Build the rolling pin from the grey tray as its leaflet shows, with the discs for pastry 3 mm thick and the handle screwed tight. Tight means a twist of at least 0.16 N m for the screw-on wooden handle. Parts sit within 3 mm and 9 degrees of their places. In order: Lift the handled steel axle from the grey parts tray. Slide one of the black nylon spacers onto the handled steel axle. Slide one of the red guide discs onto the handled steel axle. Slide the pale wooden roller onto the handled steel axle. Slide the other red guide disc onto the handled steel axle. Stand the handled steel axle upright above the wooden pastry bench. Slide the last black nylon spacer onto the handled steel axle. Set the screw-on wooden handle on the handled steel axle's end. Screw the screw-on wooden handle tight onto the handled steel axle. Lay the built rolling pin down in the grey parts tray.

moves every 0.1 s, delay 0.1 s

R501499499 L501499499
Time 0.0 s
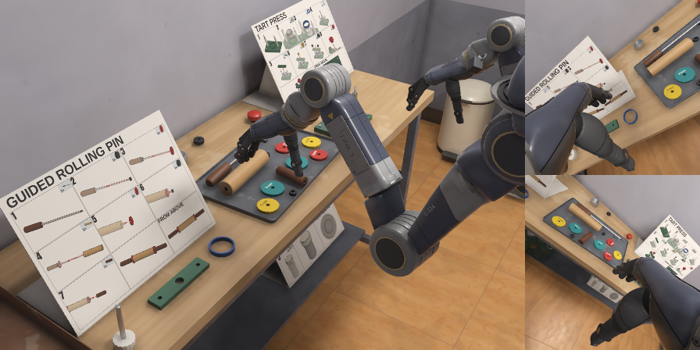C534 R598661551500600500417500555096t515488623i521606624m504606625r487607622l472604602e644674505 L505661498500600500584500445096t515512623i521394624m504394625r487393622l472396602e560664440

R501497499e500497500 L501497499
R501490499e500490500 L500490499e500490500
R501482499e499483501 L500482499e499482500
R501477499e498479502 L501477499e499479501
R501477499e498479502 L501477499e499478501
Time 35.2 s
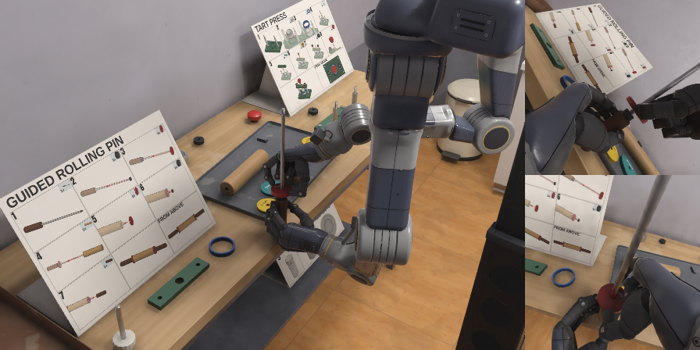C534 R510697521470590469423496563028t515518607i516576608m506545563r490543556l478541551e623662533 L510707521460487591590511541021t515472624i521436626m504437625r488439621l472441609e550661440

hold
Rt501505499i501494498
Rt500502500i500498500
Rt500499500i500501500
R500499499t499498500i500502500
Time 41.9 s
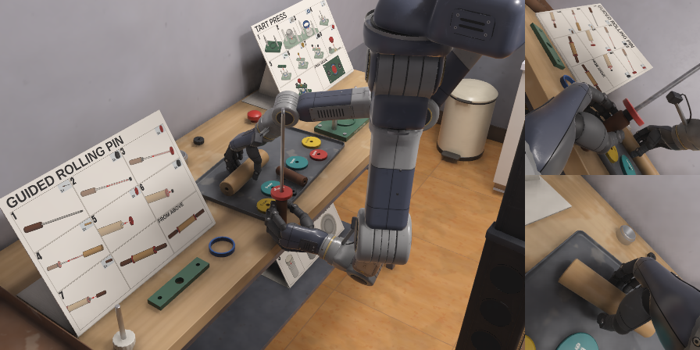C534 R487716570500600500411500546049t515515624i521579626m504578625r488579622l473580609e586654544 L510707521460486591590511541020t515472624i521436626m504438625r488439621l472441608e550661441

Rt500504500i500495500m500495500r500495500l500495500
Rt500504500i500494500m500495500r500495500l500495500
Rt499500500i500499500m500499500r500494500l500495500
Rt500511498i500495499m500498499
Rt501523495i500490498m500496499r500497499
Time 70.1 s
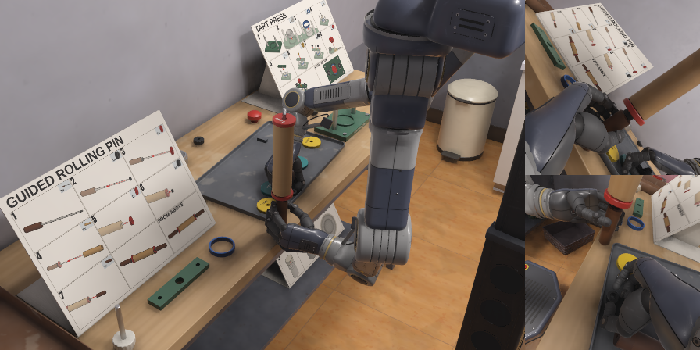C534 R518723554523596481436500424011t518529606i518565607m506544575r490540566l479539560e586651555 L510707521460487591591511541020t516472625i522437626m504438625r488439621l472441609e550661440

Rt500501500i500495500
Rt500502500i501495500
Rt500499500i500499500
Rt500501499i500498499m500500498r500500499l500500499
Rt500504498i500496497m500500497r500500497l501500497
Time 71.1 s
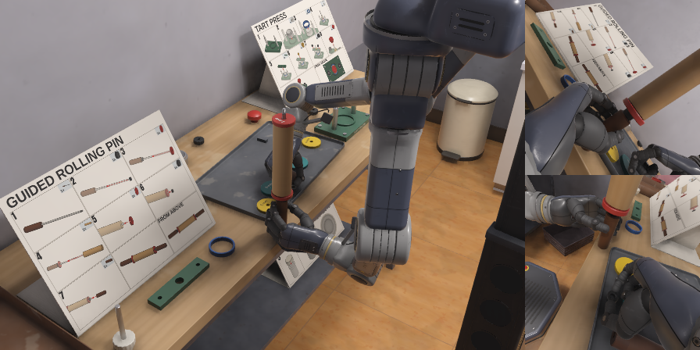C534 R518718554522596481435500424006t518531606i518561608m506544570r490540562l479540556e587651555 L510707521460487591590511541020t515472624i521437626m505438625r488439621l472441609e550661441

R500455494500515500500
R501452492500517500500m500500497r500501497l500501498
R501452492499518500500
R500452492499519500500m500500497r500501498l500501498
R500452492500518499500
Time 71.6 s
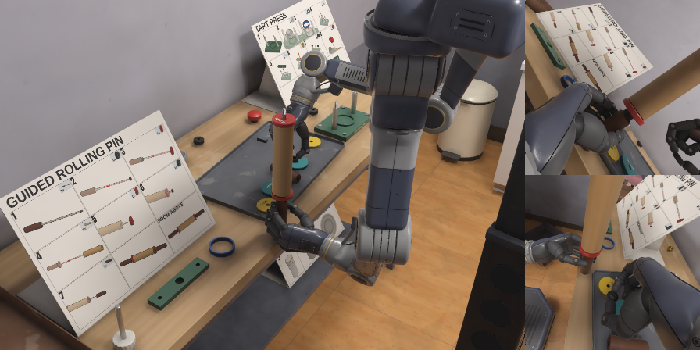C534 R518693550515596475415500447006t518531606i518561608m507544565r490541558l479541553e598657548 L510707521460487591590511541020t515472625i521437626m505438625r488439621l472442608e550661441

R499452492500518499500m500501498r500501499l500501498
R500453492499518500500
R500453492499518500500
R500452492500518499500r499501499
R499453490500518500500
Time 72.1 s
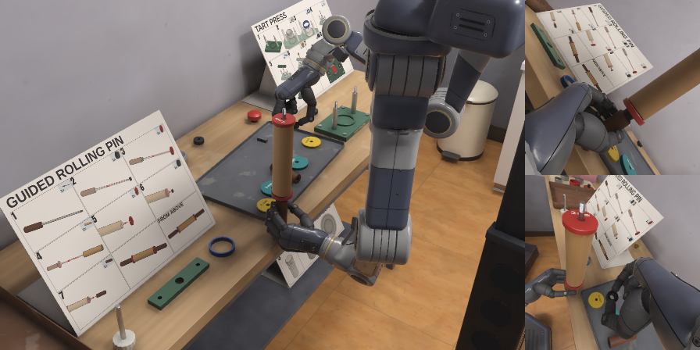C534 R517666546506596472402500479007t518531606i518561608m507545563r490542557l478542551e600659545 L510707521460487591590511541020t515472625i521437626m505438625r488439621l472442608e550661441

R498456486500518500500
R496460480499518499500
R494466474499518500500
R491474468500518500500
R491482468500515500500
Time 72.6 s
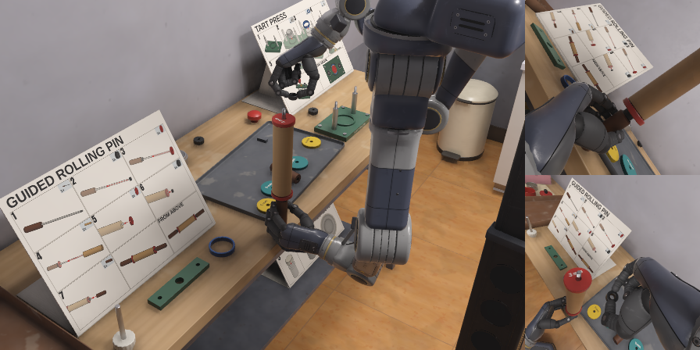C534 R515645536496596471401500514007t518531606i518561608m507545563r490542556l478542551e593656545 L510707521460487591590511541020t515472625i521437626m505438625r488439621l472442608e550661441

R493488475500511500500
R496493485500506500500
R499497493
hold
hold
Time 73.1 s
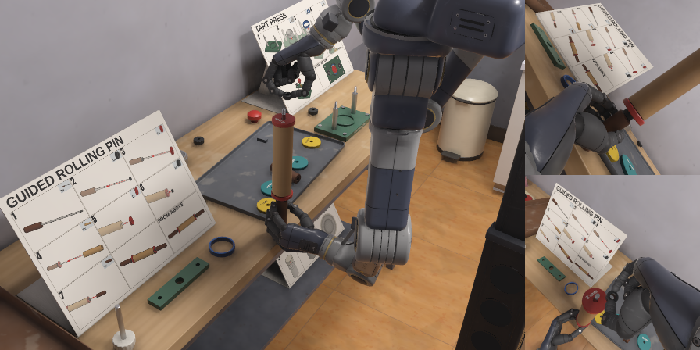C534 R512640526492596472404500528007t518531606i518561608m507545563r490542556l478542551e586654543 L510707521460487591590511541020t515472625i521437626m505438625r488439621l472442608e550661441

R501500499 Lt496469488l501502500
R500501497
R499502494499500499500
R498502492
R497502491
R498502492
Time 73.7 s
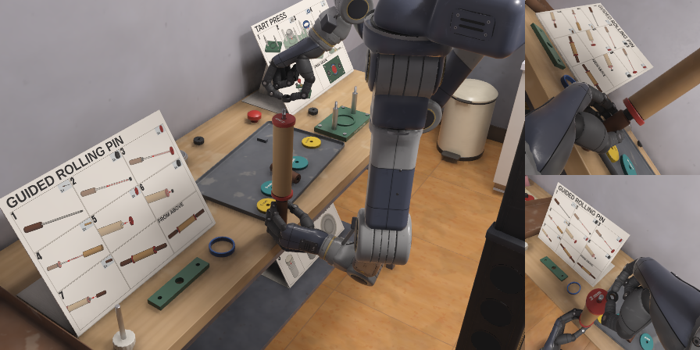C534 R511641524493595471404501528007t518531606i518561608m507545563r490542556l478542551e586654543 L510707521460487591590511541020t515472625i521437626m505438625r488439621l473441609e550661441

R499501494499500500500
R499501496
R500501498
R501502499
R501504500
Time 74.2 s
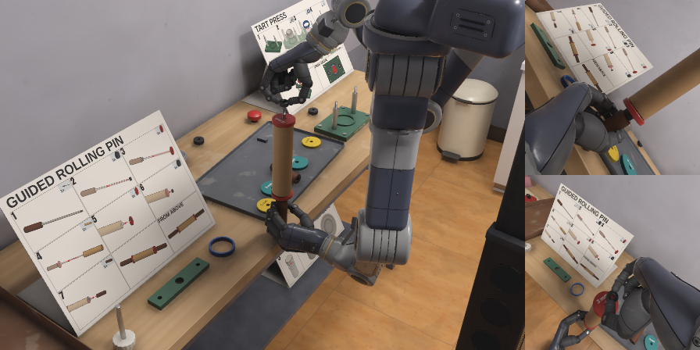C534 R510642521493595470404501528007t518531606i518561608m507545563r490542556l478542551e586654542 L510707521460487591590511541020t515472625i521437626m505438625r488439621l473441609e550661441

R501504500
R501504500
R501505500
R501507500
R501508499
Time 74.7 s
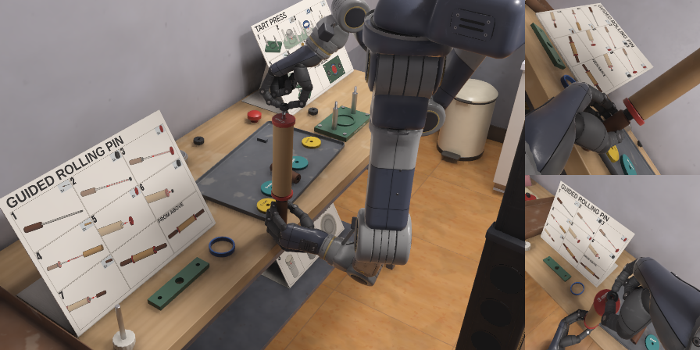C534 R510644521493595470404501528007t518531606i518561608m507545563r490542556l478542551e588655541 L510707521460487591590511541020t515472625i521437626m505438625r488439621l473441609e550661441

R500510499
R500511500 Lt497469488
R501507500
hold
hold
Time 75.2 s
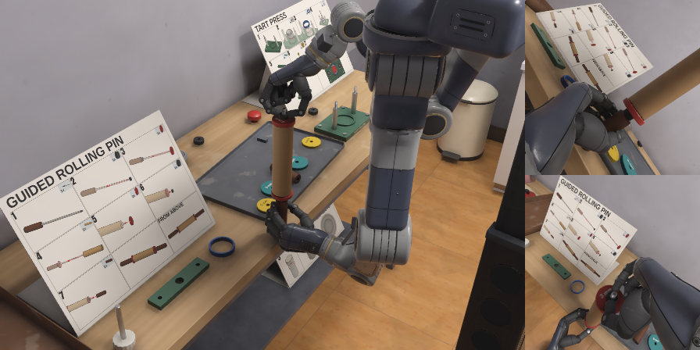C534 R510649521493595470404501528007t518531606i518561608m507545563r490542556l478542551e592657541 L510707521460487591590511541020t515472625i521437626m505438625r488439621l473441609e550661441

Rt500504498i501494497r500501500
Rt500501499i500498499r500501500
Rt500499500i500501500r500499500
Rt500497501i500502500r500499500
Rt500496502i500503500
Rt500495501i500504500
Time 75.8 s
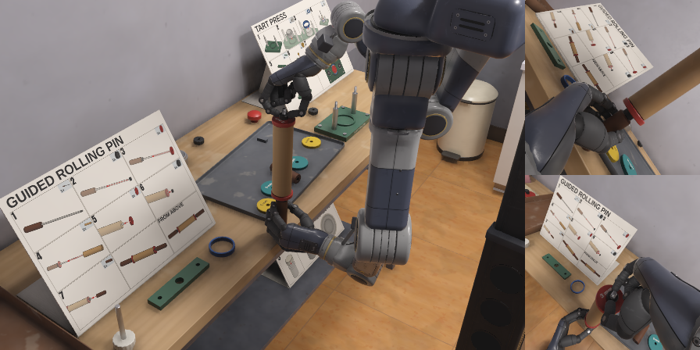C534 R510649521493595470404501528009t518530607i518563608m507545563r490542556l478542551e592657541 L510707521460487591590511541020t515472625i521437626m505438625r488439621l473441609e550661441

Rt499495499i499507500m500499505r500500503l500499504
Rm500498507r500499504l500499503
Rm500499507r500499507l501498505
Rm500500506r500499505l500500503
Rr500499505l500501503
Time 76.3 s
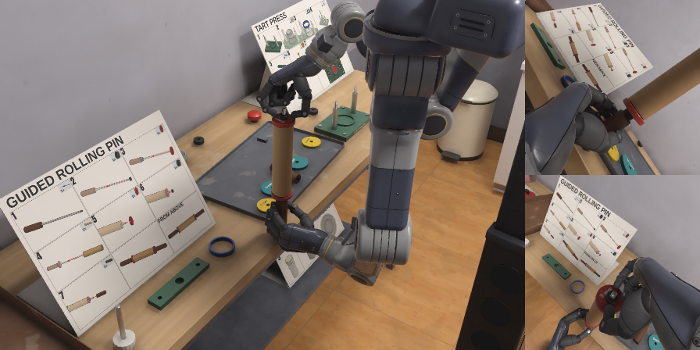C534 R510649521493595470404501528018t517524607i517570608m507543570r490541561l478540554e592657541 L510707521460487591590511541020t515472625i521437626m505438625r488439621l473441609e550661441

Rr500500502l500500502
R501498501m500500501r500500502
R504495509
R506494517l501500501
R507499524501497500500
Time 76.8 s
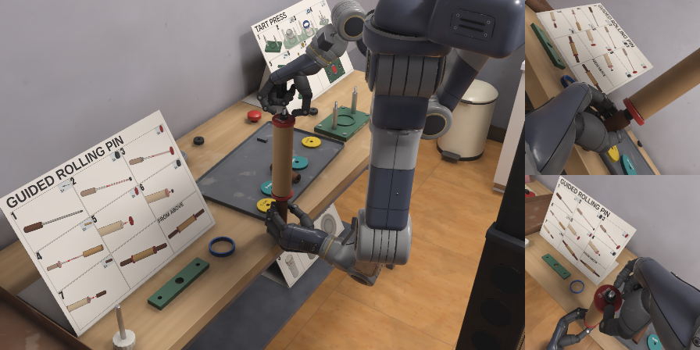C534 R511648523493595470404501528018t517524606i517570608m507543574r490540566l478540558e592656541 L510707521460487591590511541020t515472625i521437626m505438625r488439621l473441609e550661441

R507506526502493501500l500500501
R505510520502493502500l500499501
R503509511502494502500
R501506504
Lt498469488i499518494l499502499
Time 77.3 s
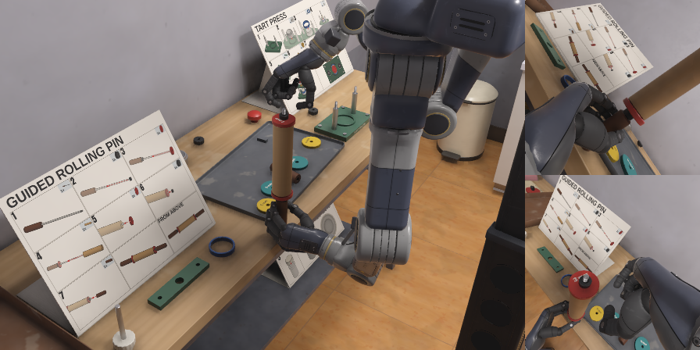C534 R513651534494596472402499518018t517524606i517570608m507543574r490540566l478539559e596658543 L510707521460487591590511541020t515472625i521437626m505438625r488439621l473441609e550661441

hold
hold
Rt500499501i500501502m500500501
Rt501494508i500508510m499501512
Rt502482516i501521516m498510532
Rt499472515i505529512m499538546
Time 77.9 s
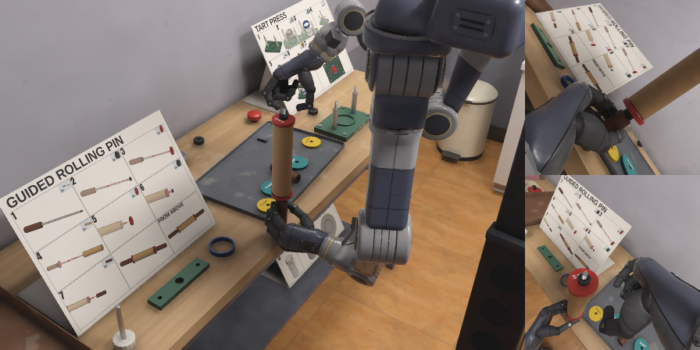C534 R513652534494596473402499518021t517522609i517573612m506543577r490540566l478539559e597658543 L510707521460487591590511541020t515472625i521436626m505438625r488439621l472441608e550661441

Rt500473507i506521505m501559536
Rt498482501i505509501m502544517
Rt498492499m501525501
Ri501504499m500511499
Rm500507500
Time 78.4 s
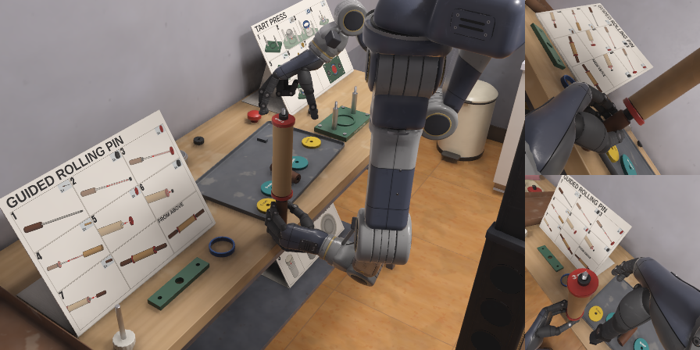C534 R513652534494596473402499518096t516488623i523602625m506599625r490540566l478539559e597658543 L510707521460487591590511541020t515472625i521436626m505438625r488439621l472442608e550661441

R501501501500499500500t500509501i501493500m500492500 Ll501502499
R502507505501496501500t500516501i501484501m500487500
R502515510502492501500t500515501i500485501m500488500
R502522515503488502500t500512500i500487500m500488500
R503527519503486503500t500513500i500488500m500488500
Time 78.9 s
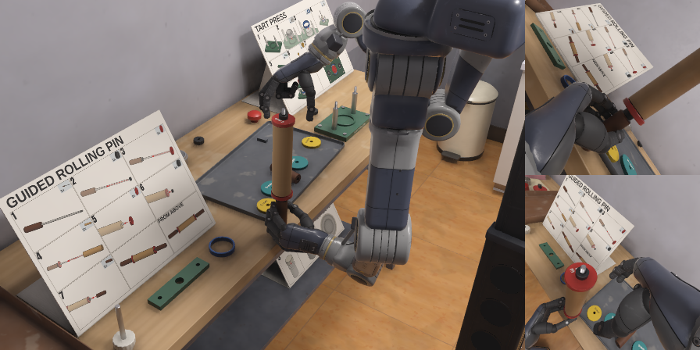C534 R513655537495596474401498511075t515502624i524591625m506593625r490540566l478539559e599659543 L510707521460487591590511541020t515472625i521436626m505438625r488439621l473441608e550661441

R504530520504484504500t500513500i500488500m500488500
R503530521504484504500t500510500i500495500m500489500
R503529521504484503500t500503500i500496500m500495500
R503529520505484503500t500502500m500496500
R503529520505484504500t500502500i500497500m500499500r500500499
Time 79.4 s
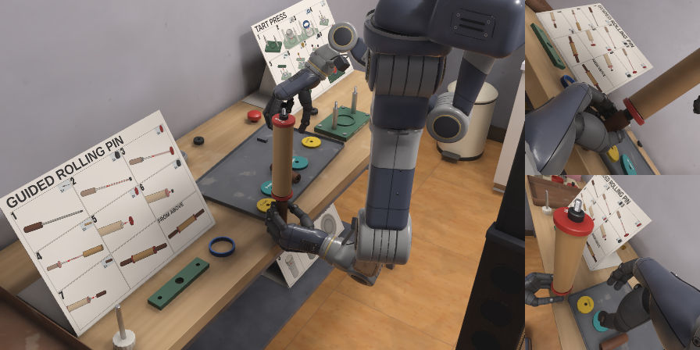C534 R514671548496598479402492481044t515518624i524577625m506576625r490540566l478539559e605660543 L510707521460487591590511541020t515472625i521436626m505438625r488439621l473441608e550661441

R503529521504483504500t500501500i500499500m500499500r500499500
R503529521504483504500t500504500i500497500m500498500r500500499
R503530520505484504500t499500500i500501500m500499500r500500501
R503530520505484503500t500499500i500501500
R503529521504484503500i500501500m500501500
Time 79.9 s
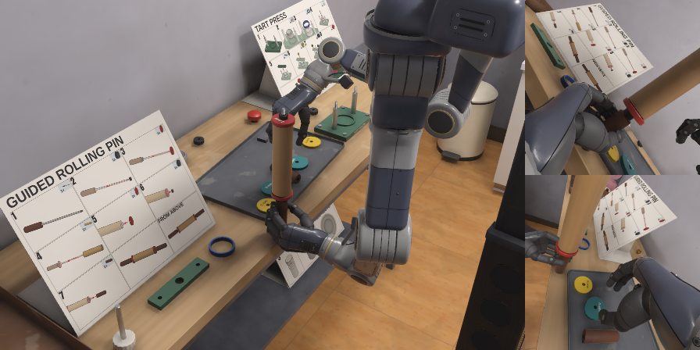C534 R516688560494599485414488451038t515520625i524574625m506574625r490540566l478539559e603659546 L510707521460487591590511541020t515472625i521436626m505438625r488439621l473441608e550661441

R503528520504484504500
R503526518504486503500
R503520513504490502500
R502513509503493502500r500500499
hold
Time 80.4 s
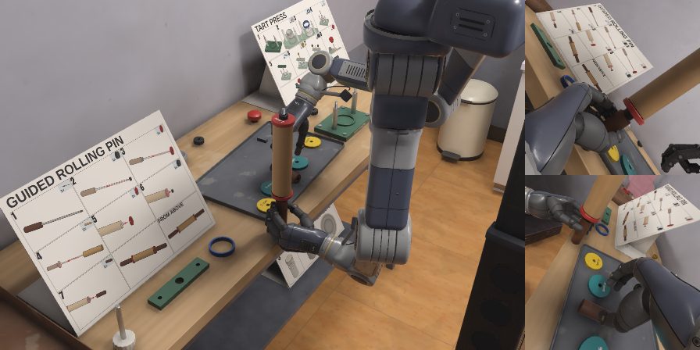C534 R517703570492599490430488429041t515518625i524575625m506575625r490540567l478539560e599656553 L510707521460487591590511541020t516472625i521436626m505438625r488439621l473441608e550661441

hold
R500500499500500500500
hold
hold
R501509499
